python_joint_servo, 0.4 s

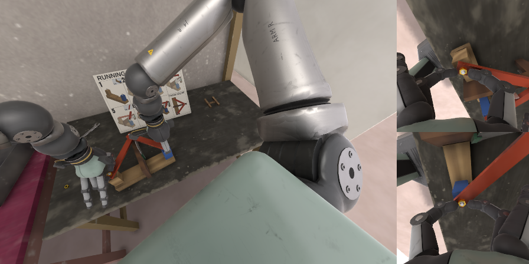R joints 129 24 -130 124 -53 18 -166, 432 -127 113, 0 -1 -100, 98 -18 0, 17, tips 0 -18 129, 23 103 129, 0 17 131, -23 103 129. L joints 118 23 -119 116 -63 15 -35, 457 93 102, 0 0 -100, 81 -59 1, 17, tips 0 18 129, 23 -102 129, 0 -17 130, -23 -101 131. Torso joints 687. Base. Camera 113 -48 586, 48 -39 -79, -63 -78 0
right.servo_j([2.255, 0.417, -2.268, 2.171, -0.930, 0.306, -2.898])
right.gripper.move(0.017)
right.move_thumb(0.000, -0.018, 0.129)
right.move_index(0.023, 0.103, 0.129)
right.move_middle(0.000, 0.017, 0.131)
right.move_ring(-0.023, 0.103, 0.129)
left.servo_j([2.062, 0.398, -2.077, 2.030, -1.102, 0.266, -0.618])
left.gripper.move(0.017)
left.move_thumb(0.000, 0.018, 0.129)
left.move_index(0.023, -0.102, 0.129)
left.move_middle(0.000, -0.017, 0.130)
left.move_ring(-0.023, -0.101, 0.131)
torso.move(0.687)
base.move(0.000, 0.000, 0.000)

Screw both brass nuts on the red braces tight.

right.servo_j([2.247, 0.415, -2.267, 2.167, -0.930, 0.304, -2.895])
right.gripper.move(0.008)
right.move_thumb(0.000, -0.017, 0.129)
right.move_middle(0.000, 0.010, 0.131)
right.move_ring(-0.023, 0.102, 0.130)
left.servo_j([2.062, 0.397, -2.086, 2.029, -1.094, 0.266, -0.701])
left.gripper.move(0.006)
left.move_thumb(0.000, 0.013, 0.129)
left.move_middle(0.000, -0.010, 0.131)
left.move_ring(-0.023, -0.103, 0.128)
